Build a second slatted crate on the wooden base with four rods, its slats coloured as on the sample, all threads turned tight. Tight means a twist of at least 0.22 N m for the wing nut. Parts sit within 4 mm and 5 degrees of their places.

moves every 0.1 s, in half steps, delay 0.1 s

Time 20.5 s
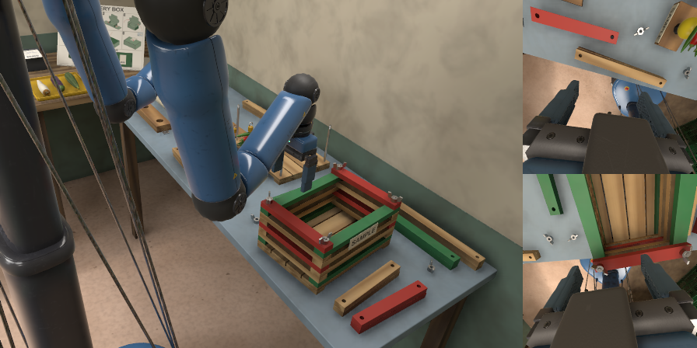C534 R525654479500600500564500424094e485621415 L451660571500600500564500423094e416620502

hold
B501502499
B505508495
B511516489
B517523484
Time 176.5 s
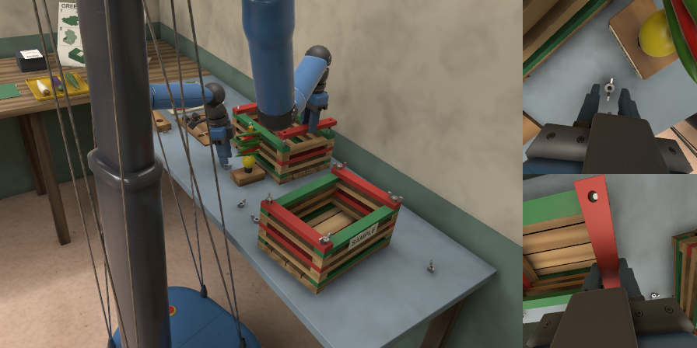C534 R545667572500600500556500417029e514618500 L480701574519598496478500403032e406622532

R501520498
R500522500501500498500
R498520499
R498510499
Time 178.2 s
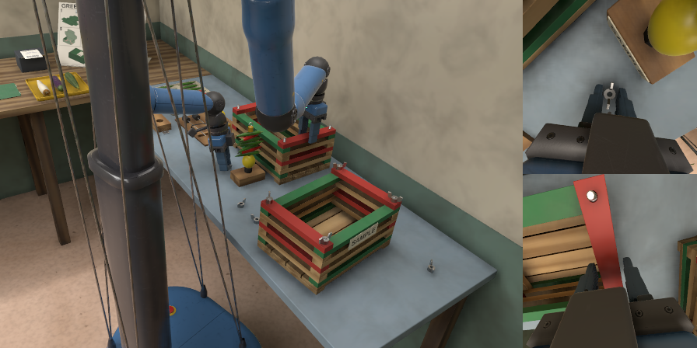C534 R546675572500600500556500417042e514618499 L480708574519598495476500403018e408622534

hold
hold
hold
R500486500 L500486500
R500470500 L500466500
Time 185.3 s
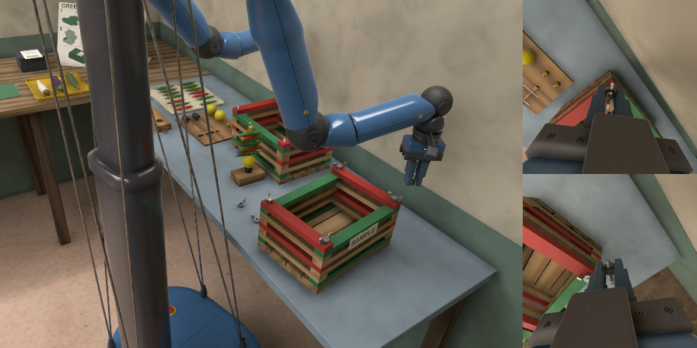C534 R606662499500600500600500506017e531618478 L526664643505598519597500475017e463603580

R449502614500478500500
R448502611502478501500
R448502611502478501500
R450502613502478501500
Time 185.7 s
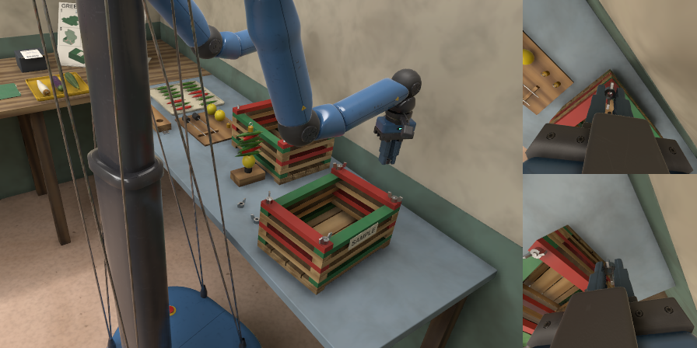C534 R594662524500600499597500522017e526619485 L526664643505598519597500475017e463603580

R450502613502478501500
R450500613500478500500
R450500613500478500500
R450502613502478501500
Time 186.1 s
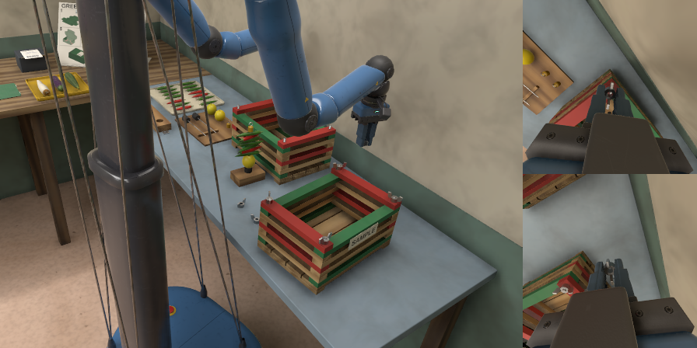C534 R583663549500600499592500539017e526617494 L526664643505598519597500475017e463603580

R448502611502478501500
R450500610503478500500
R452500604503480500500
R457502595500482500500
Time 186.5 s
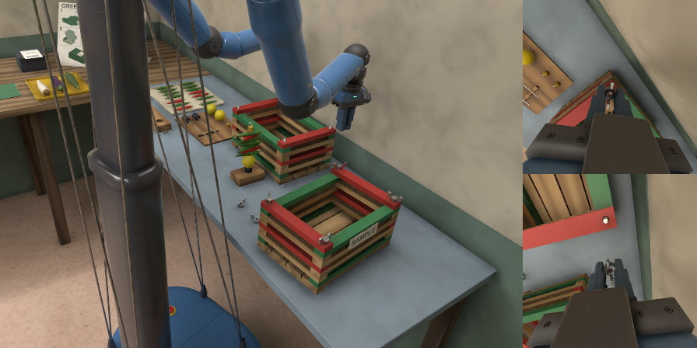C534 R571663574500600500584500554017e526613506 L526664643505598519597500475017e463603580

R468504573500484500500
R479504548503490500500
R489502525503496500500
R496502507500498500500
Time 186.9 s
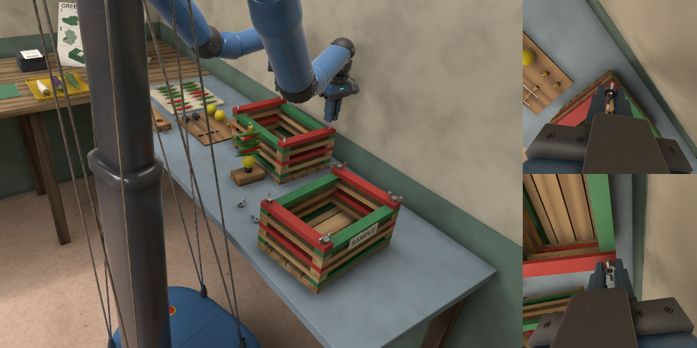C534 R565664588500600500579500562017e527607517 L526664643505598519597500475017e463603580

hold
hold
hold
hold
R500500497 L501500498
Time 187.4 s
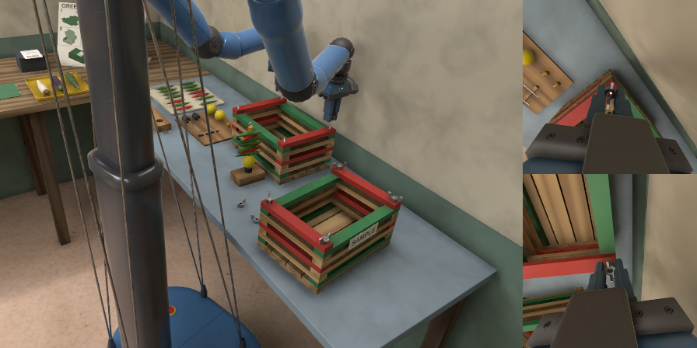C534 R565665589500600500578500562017e527606518 L526664643505598519597500475017e463603580

R501502493 L501502496
R504504490 L501504493
R504504490 L502504491
R502504489 L504504490
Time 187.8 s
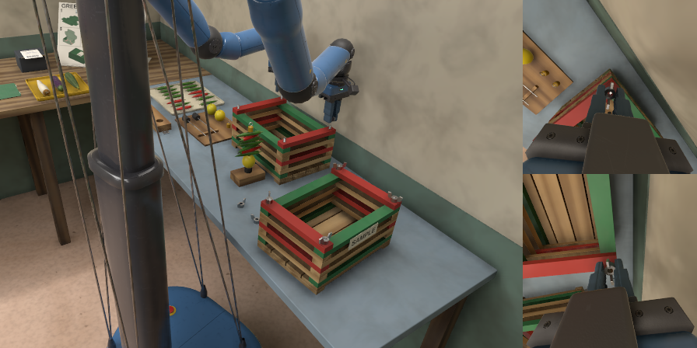C534 R565665587500600500578500562017e527607517 L527664642505598519597500475017e463604579

R501504490 L502504491500498500500
R502506494500496500500 L501506496500494500500
R501508498500490500500 L501508498500492500500
R500508500500482500500 L500508500500482500500
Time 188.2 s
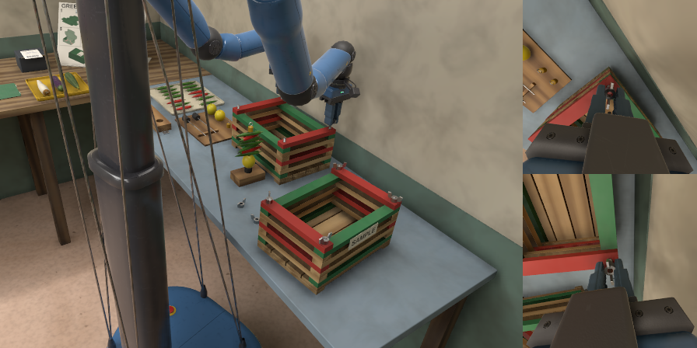C534 R566666586500600500577500563017e526608516 L527666641505598519597500477017e463604578

R500506500500472500500 L500506500500470500500
R500506500500466500500 L500504500500466500500
R500506500500464500500 L500504500500464500500
R500504500500464500500 L500506500500464500500
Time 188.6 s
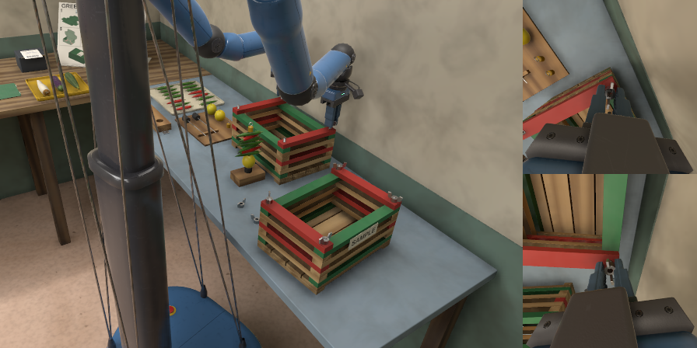C534 R566668586500600499563500577017e526608516 L527667641501598520600500497017e465602579

R500504500500464500500 L501506498500466500500
R500506500500476500500 L501504498500476500500
R498506499 L500504500
R498504499 L500504500
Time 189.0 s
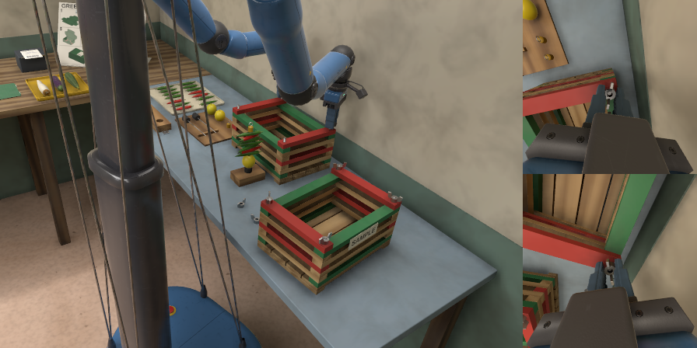C534 R566670586500600499543500590017e527608516 L528669641496598519598500521017e468600580

hold
hold
R500502500500546500500 L500500500501548498500
R498502499500592500500 L500500500501594498500
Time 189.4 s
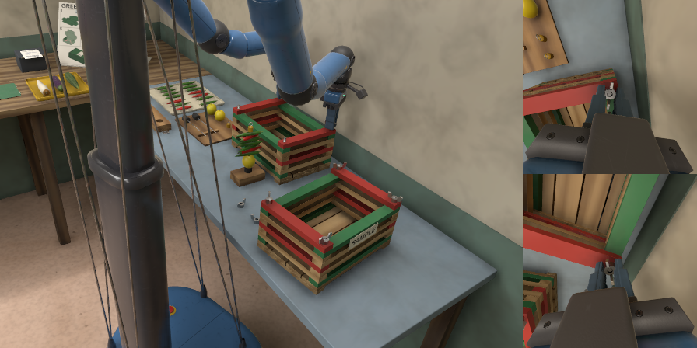C534 R566670586500600499542500591017e527608516 L528669641496598519598500522017e468599581

R498502499501606498500 L497500500500608500500
R498502499500606500500 L497500500500608500500
R498502499500606500500 L499500502502608501500
R498502499500608500500 L499500502502608501500
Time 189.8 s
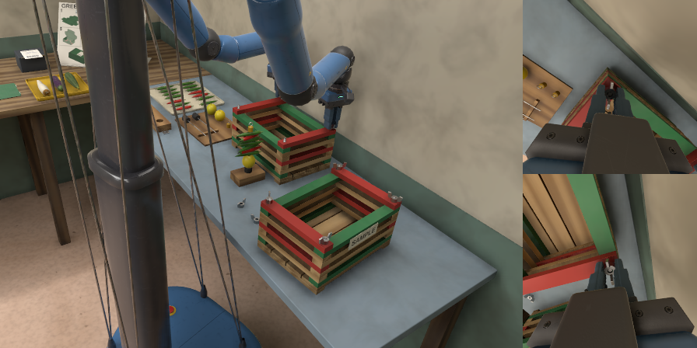C534 R566670586500600500593500537017e526608516 L527669641511598517585499447017e461605578

R500502500500608500500 L499500502502610501500
R500502500500606500500 L499500502502610501500
R500502500502606501500 L500500500502608501500
R500502500502606501500 L502500501502608501500
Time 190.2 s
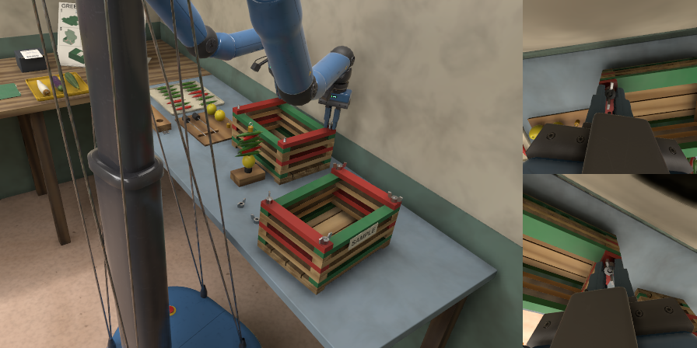C534 R565670586500600500590500457017e526608516 L527669641520598503517499402017e460603583

R500502500500606500500 L502500501502610501500
R500502500500606500500 L502500501503608500500
R500502500500598500500 L502500501501600498500
R500502500500588500500 L502500501500592500500
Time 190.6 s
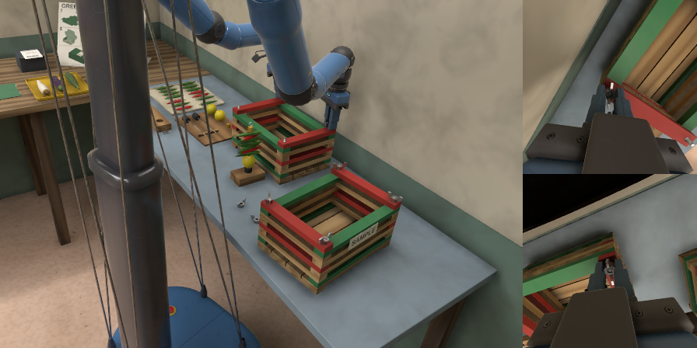C534 R565670586500600500531500405017e526608516 L527669642515598488439500421017e465594592

R500502500500590500500 L500500500500568500533
R500502500500600500500 L500500500500534500500
R500502500500604500500 L500500500500512500500
R500500500500606500500
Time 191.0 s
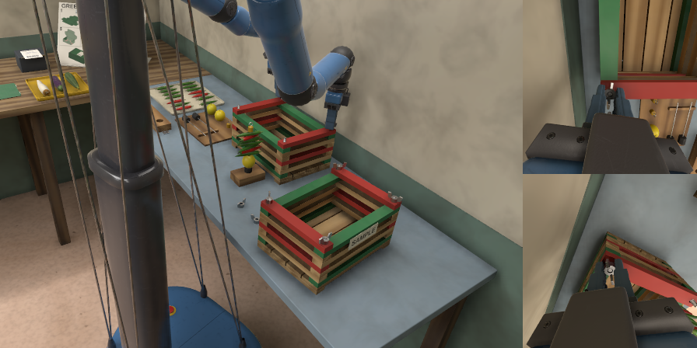C534 R565670586500600500460500408017e526608516 L527669642508598481408500460017e473580599

R500500500500606500500 L500498500
R498502499500606500500
R498502499500584500533
R498502499500542500500
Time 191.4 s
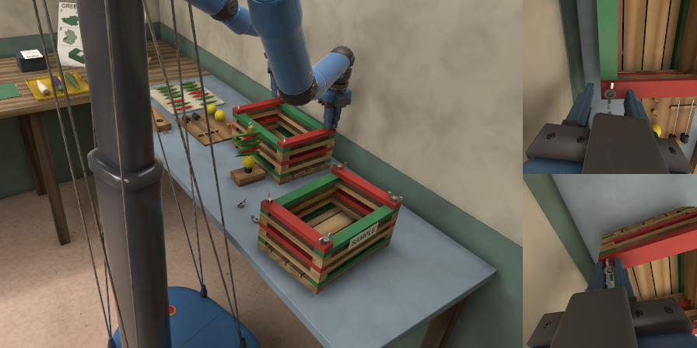C534 R565670586500600500406500466017e526608516 L527669642507598482408500462050e473580599

R498502499500512500500
hold
R500498500
hold
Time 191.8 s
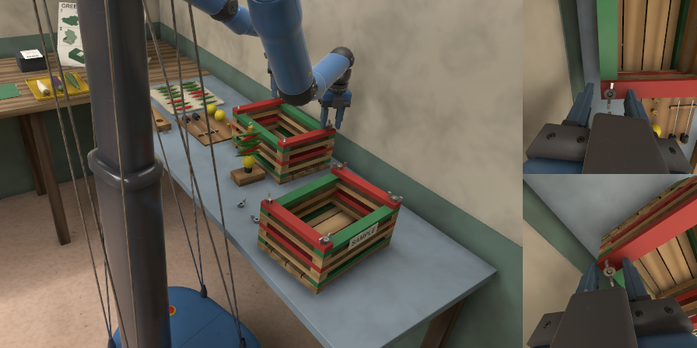C534 R565671586500600500401500485047e526608516 L527669642507598481408500461050e473580599

hold
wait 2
R500498500500472500500 L500500500504472501500
R500498500500444500500 L503500500506446502500
R500498500500434500500 L501500498506436505500
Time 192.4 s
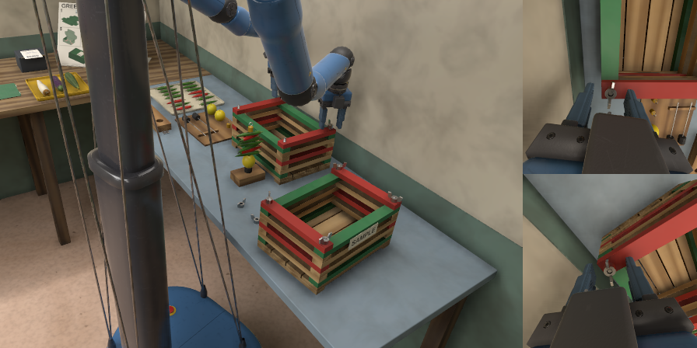C534 R565670586500600500403500476050e526608516 L528669642509598483411500454050e471585597

R500498500500422500500 L502498501508424507500
R500500500500402500500 L500502500506408508500
R500500500500390500500 L500502500505396510500
R500498500500386500500 L500500500502392513500
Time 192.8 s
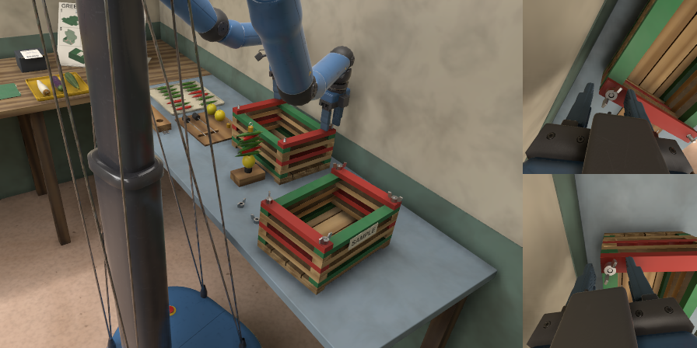C534 R565670586500600500436500424050e526608516 L528670642510599494453500412050e467594590

R501498498500386500500 L498500499501392514500
R501500498500388500500 L498500496500392513460
R500500500500388500500 L498500496498422509460
R500498500500386500460 L498500499499468504460
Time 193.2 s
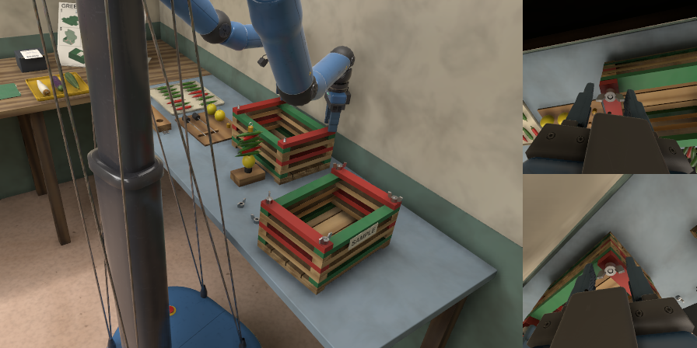C534 R566670586500600500517500402050e526608516 L528670642502600501534500406050e469594588

R500498500500418500460 L500498500500496500460
R500498500500468500460 L500498500500504500490
L500498500500534500490
R498500499500504500500 L500498500500578500490
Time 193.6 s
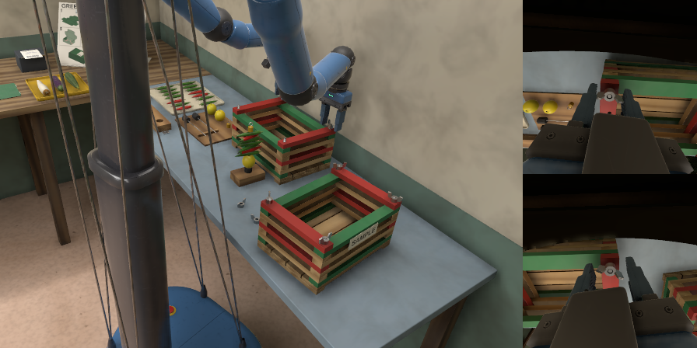C534 R566670586500600500569500427050e527608516 L527670641500600500546500411040e470592588

R498500499500534500500 L500498500500606500500
R498500499500576500500 L500498500500612500500
R500498500500602500461 L500498500500612500500
R500500500500610500500 L500498500500614500500
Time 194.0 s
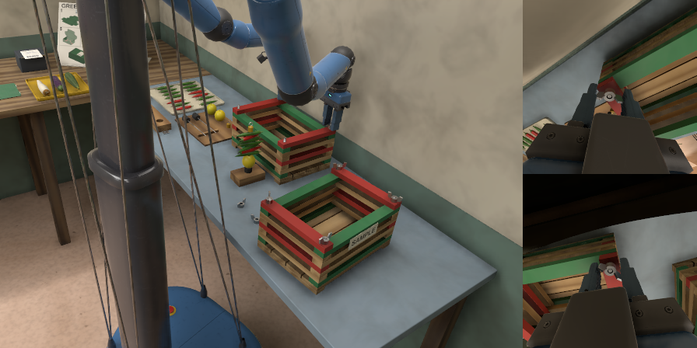C534 R566670586500600500545500411025e526608516 L527670641500600500476500403040e470593589

R500500500500612500500 L500498500500614500500
R500500500500612500500 L500498500500612500500
R500500500500610500500 L500498500500612500500
R500500500500610500500 L500498500500614500510
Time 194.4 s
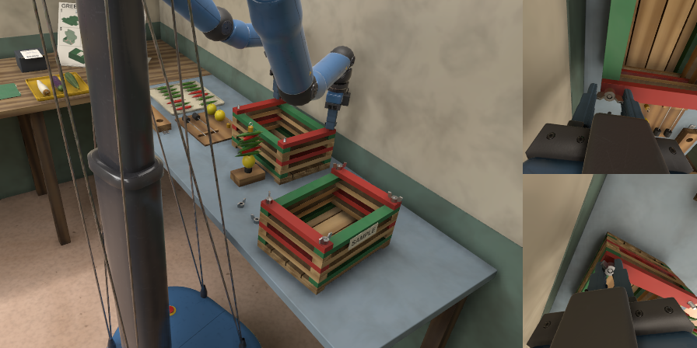C534 R566670586500600500462500407016e526608516 L527670641500600500410500456040e470592589

R500500500500612500500 L500498500500584500500
R500500500500610500534 L500498500500538500500
R500500500500582500500 L500498500500482500500
R500500500500540500500 L498500499500428500500
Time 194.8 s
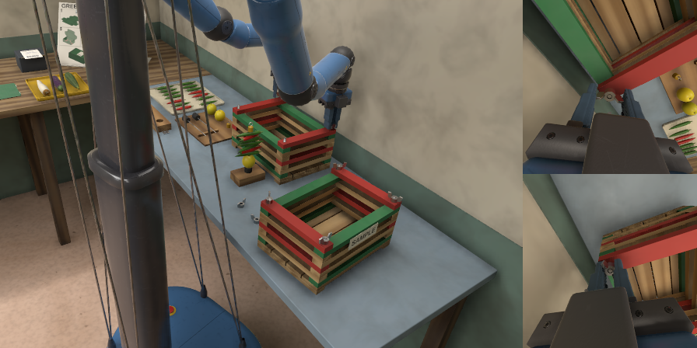C534 R566670586500600500405500467016e526608516 L528670641500600500401500515049e470592589

R500500500500482500500 L498502499500398500500
R500498500500426500500 L500500500500390500500
R500498500500398500500 L500498500500390500500
R500500500500392500500 L498498499500390500500
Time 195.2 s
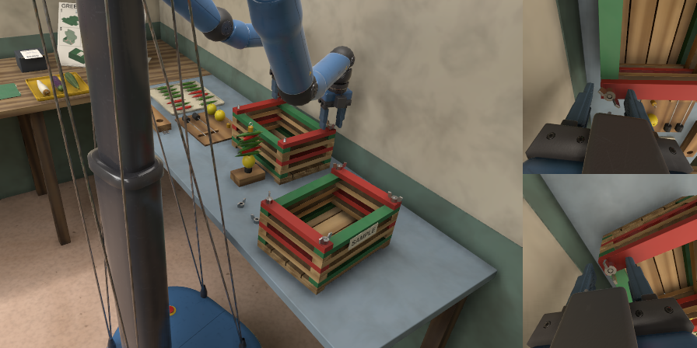C534 R566670586500600500409500458050e526608516 L527670641500600500414500449050e470592589

R498500499500390500500 L498500499500390500500
R498498499500390500500 L500500500500390500500
R500500500500390500500 L500500500500390500500
R500500500500390500500 L500500500500390500500
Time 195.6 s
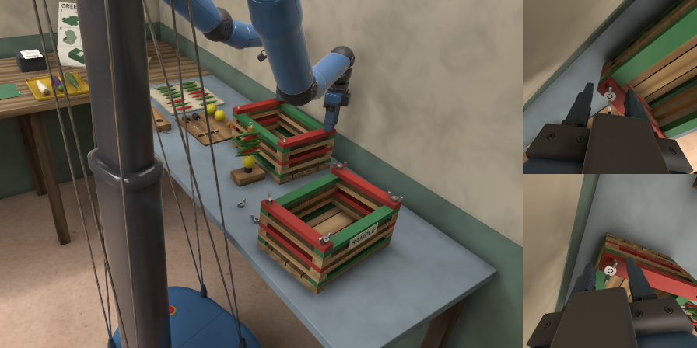C534 R566670586500600500470500404050e526608516 L527670641500600500481500402050e470593589

R500498500500390500500 L500500500500390500500
R500498500500390500500 L500498500498390499460
R500500500500390500500 L498498499498420499460
R498500499500390500460 L498500499500468500460
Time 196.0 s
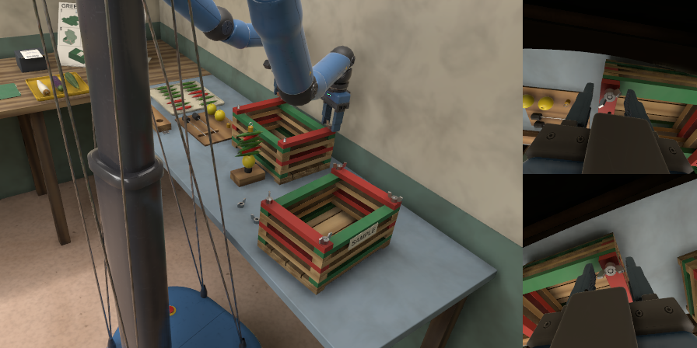C534 R566670586500600500552500415050e526608516 L528670642500600500562500421050e470592589

R498500499500420500460
R500500500500468500460 L500498500500504500460
L500498500500534500500
R500498500500504500463 L500498500500576500500
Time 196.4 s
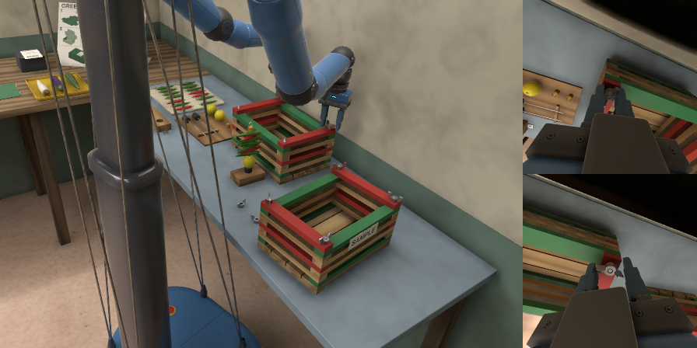C534 R566670586500600500590500456037e527608516 L527670641500600500571500430016e470592589

R500498497500532500500 L500498500500600500500
R498498499500576500500 L500498500500606500500
R498498499500602500500 L500498500500608500500
R498498499500608500500 L500498500500608500500
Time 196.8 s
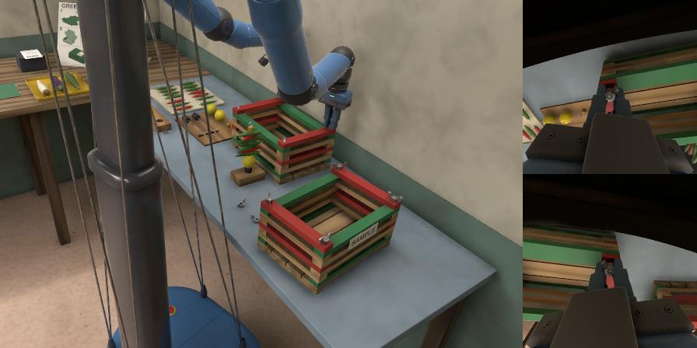C534 R566670586500600500574500433016e526608516 L527670641500600500511500401016e470592589

R498498499500608500500 L500498500500608500500
R500498500500608500500 L500500500500608500500
R500498500500608500500 L500500500501610498500
R500498500500608500500 L500500500500610500500
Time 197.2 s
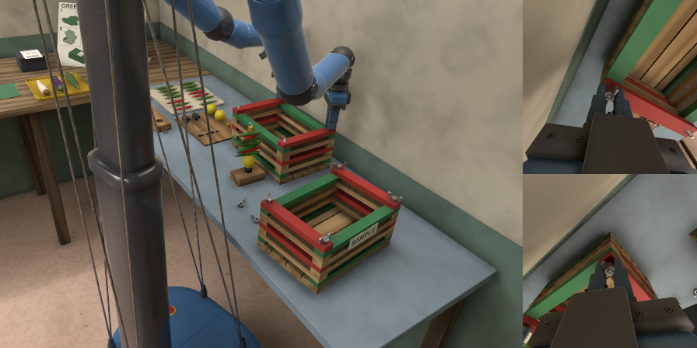C534 R566670586500600500500500400016e527608516 L527670641500600500434500425016e470592589

R499498502500608500500 L500500500500608500500
R499498502500608500500 L500500500501606498534
R499498502500608500500 L500500500500580500500
R499498502500608500534 L500498500500538500500
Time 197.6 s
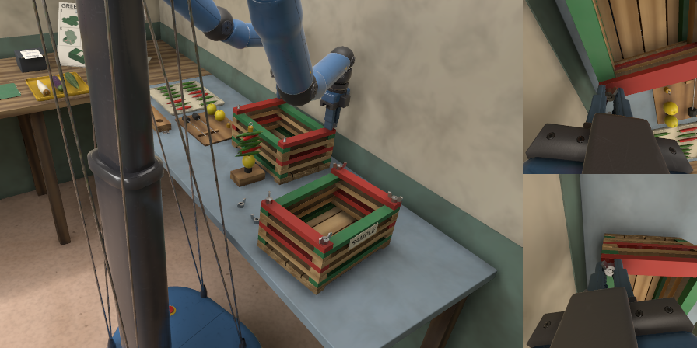C534 R566670586500600500426500433016e526608516 L527670641500600500400500499016e470592589

R499498502500580500500 L500500500500512500500
R500498500500538500500
hold
hold
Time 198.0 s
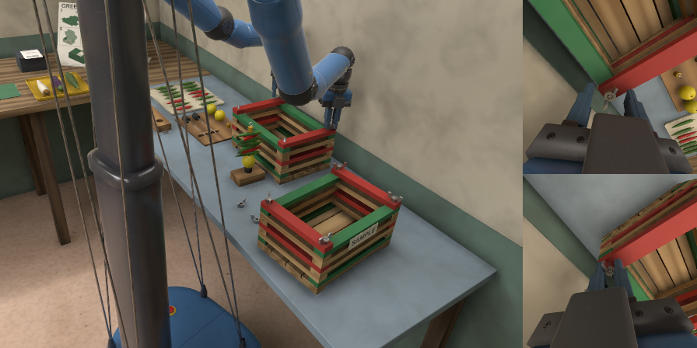C534 R566670586500600500401500484017e526608516 L528670641500600500401500517050e471592589

R500500500500500500500
hold
hold
hold
R498500499500452500500 L498498499500458500500
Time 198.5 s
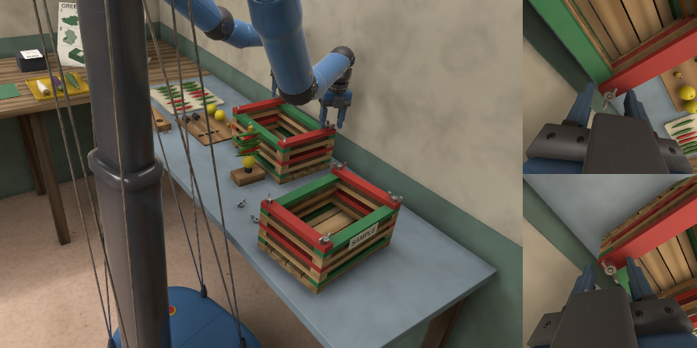C534 R566670586500600500401500485050e527608516 L528670641500600500401500516050e471592589

R498500499500406500500 L498498499501416498500
R500500500500392500500 L500500500501404498500
R500498500500390500500 L500500500500404500500
R500498500500390500500 L500498500500404500500
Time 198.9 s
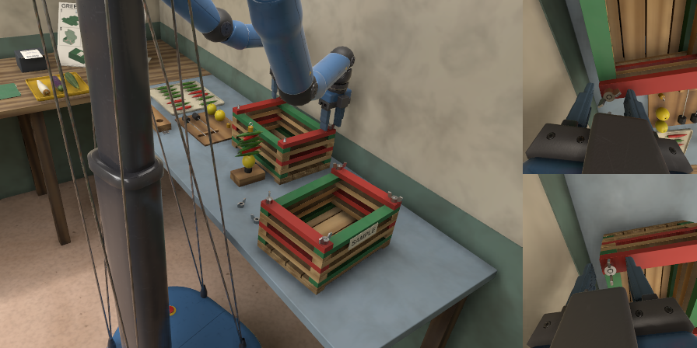C534 R566670586500600500425500434050e526608516 L527670641500600500406500467050e470593588

R500500500500390500500 L500498500500404500500
R500500500500390500500 L500500500500404500500
R500498500500390500500 L500498500500404500500
R500498500500390500500 L500498500500404500500
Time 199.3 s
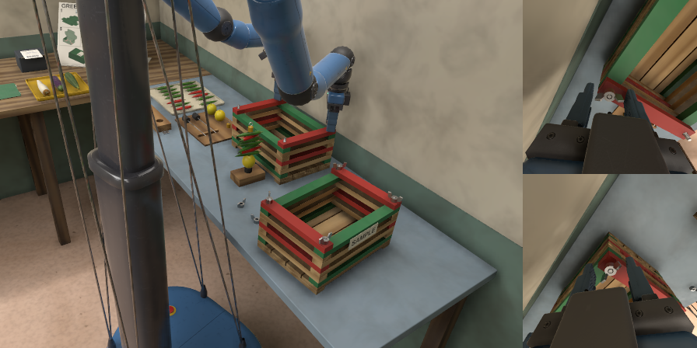C534 R566670586500600500500500400050e527608516 L527670641500600500453500412050e470592589

R500500500500390500500 L500498500498410499460
R498500499500390500500 L500500500498446499460
R498500499500398500460 L498500499500484500460
R500500500500438500460 L498500499500502500500
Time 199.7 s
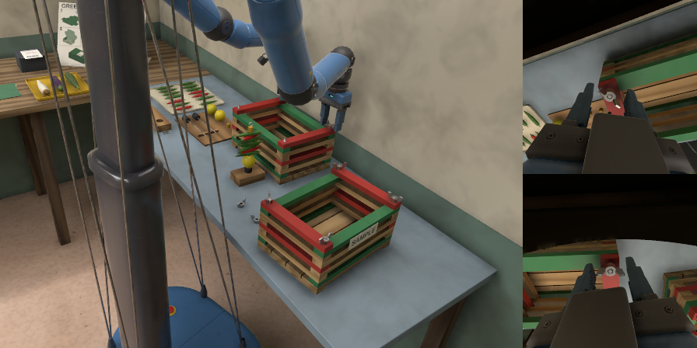C534 R566670586500600500575500434050e527608516 L527670641500600500512500401050e470592589

R500498500500482500460 L500500500500512500500
L500498500500542500464
R500500500500512500463 L502498501500576500500
R501500498500550500500 L500498500500592500500
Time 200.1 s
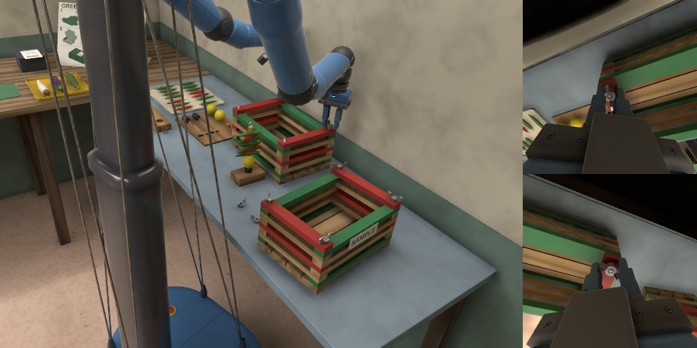C534 R565670586500600500590500456022e527608516 L527670641500600500497500400016e470592589

R500500500500588500500 L500498500500594500500
R500500500500606500500 L500498500500594500500
R500500500500608500500 L500500500500596500500
R500500500500608500500 L500500500500594500500
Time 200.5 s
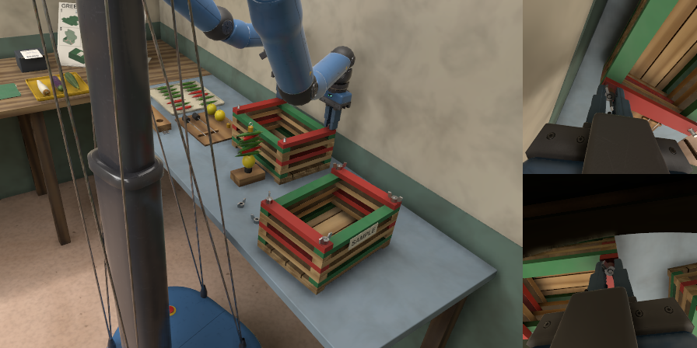C534 R566670586500600500552500414016e527608516 L527670641500600500432500426016e470592589

R499500502500608500500 L498500499500594500500
R499500502500608500500 L498500499500594500500
R499500502500608500500 L498500499500588500534
R499500502500608500500 L498500499500556500500
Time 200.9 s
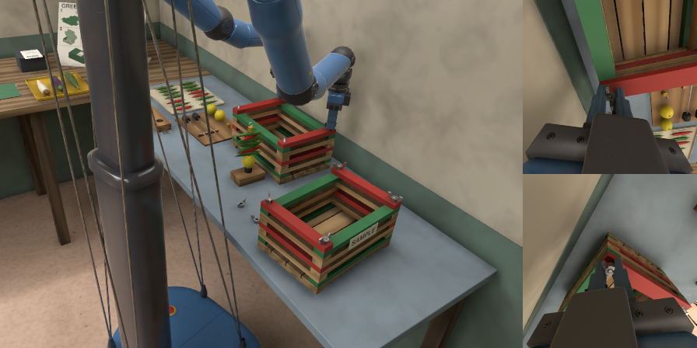C534 R566670586500600500472500404016e527608516 L528670641500600500401500490016e471592589

R499500502500608500500 L498498499500514500500
R500500503500608500500 L500498500500458500500
R500500503500602500534 L500500500500412500500
R500500503500564500500 L500500500500394500500
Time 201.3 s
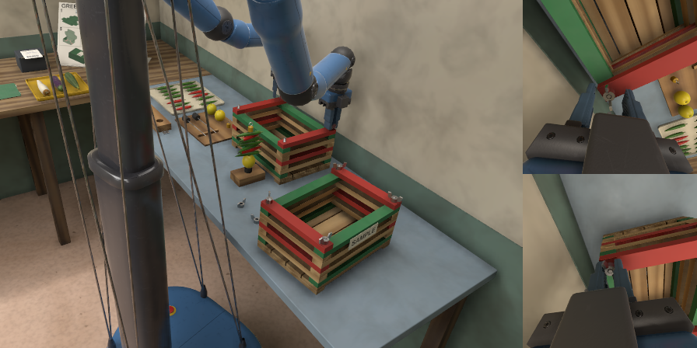C534 R566670585500600500410500456016e527608516 L527670641500600500400500500050e470592589

R500500503500516500500 L500502500500390500500
R500500503500460500500 L502500501500390500500
R500500500500412500500 L500500500500390500500
R498498499500392500500 L500498500500390500500
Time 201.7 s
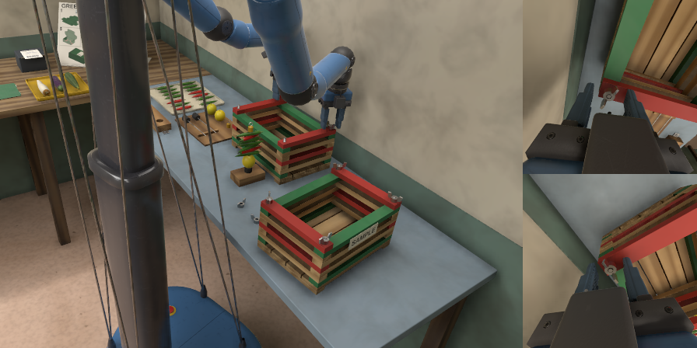C534 R566670586500600500405500470048e527608516 L527670641500600500432500426050e470592589

R498498499500390500500 L498498499500390500500
R498500499500390500500 L498498499500390500500
R500500500500390500500 L498500499500390500500
R500500500500390500500 L500500500500390500500
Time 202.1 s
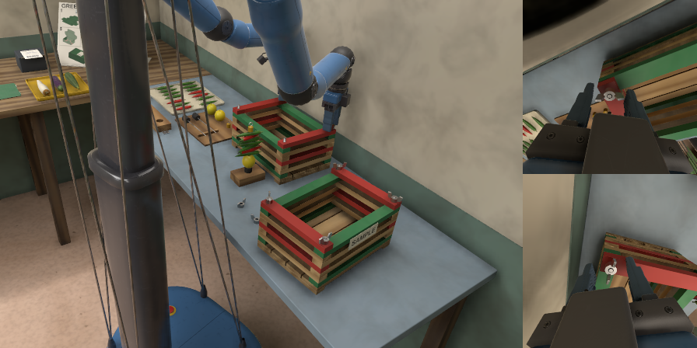C534 R566670586500600500459500409050e527608516 L527670641500600500511500401050e470592589

R500498500500390500500 L500500500500398500460
R500500500500390500500 L500500500500438500460
R500500500500390500500 L500498500500480500460
R500498500500390500500 L500498500500500500500
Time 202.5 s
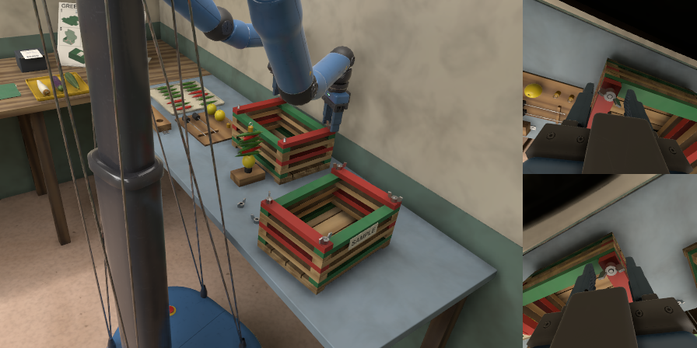C534 R566670586500600500541500409050e527608516 L527670641500600500572500430049e470592589

R498498499500398500460 L500498500500512500463
R498500499500438500460 L500500503501550498500
R500500500500482500460 L500500500500590500500
L500500500500606500500
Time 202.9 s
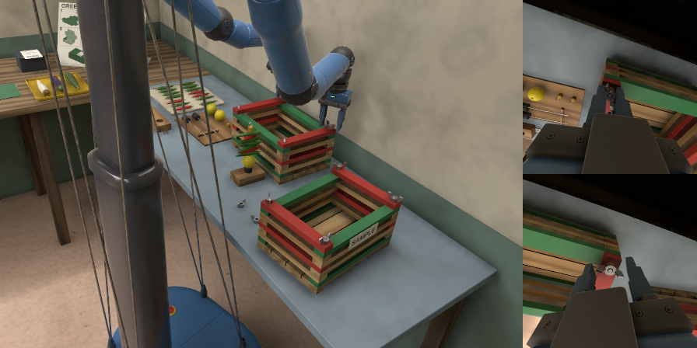C534 R565670586500600500590500456050e526608516 L527670641500600500560500420016e470592589

R501500498500512500500 L500500500500608500500
R500500500500550500463 L501500498500608500500
R500500497500588500500 L500500500500608500500
R498500499500606500500 L501500498500608500500
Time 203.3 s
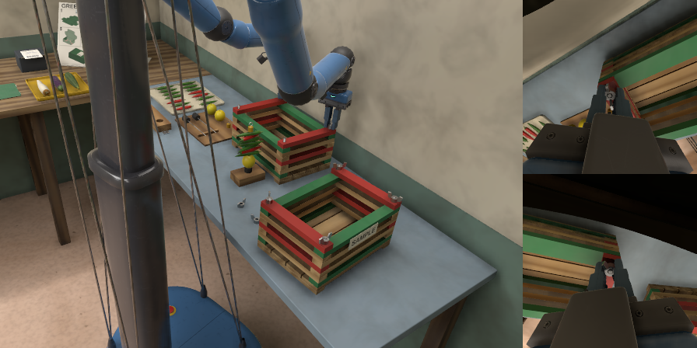C534 R566670586500600500581500442016e527608516 L527670642500600500482500402016e470592589

R498500499500608500500 L500500497500608500500
R497500500500608500500 L500500497500608500500
R497500500502608501500 L500500497500608500500
R499500502502608501500 L498500496500608500500
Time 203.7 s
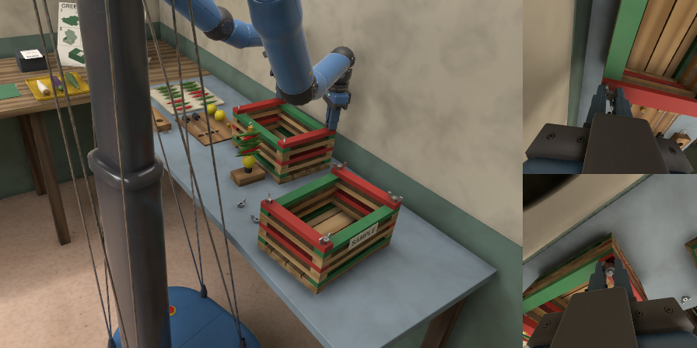C534 R566670586500600500513500401016e527608516 L528670642500600500415500447016e470592589

R499500502500608500500 L498500496500602500534
R497500503500608500500 L498500496500564500500
R497500503500610500500 L498500496500524500500
R499500504501610498500 L498500496499506502500
